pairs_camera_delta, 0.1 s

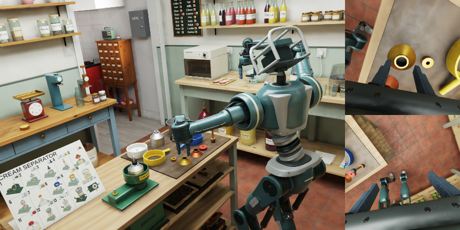R 497 -261 1924, 10 93 35, 87 -25 43, 110. L 66 221 1700, 10 93 35, -88 -9 48, 50. Base. Camera 870, -10 -93 -35

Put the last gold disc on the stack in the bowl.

L: position x=+0 y=+2 z=+0 | base forward=+0 left=+0 turn_left=+0.0
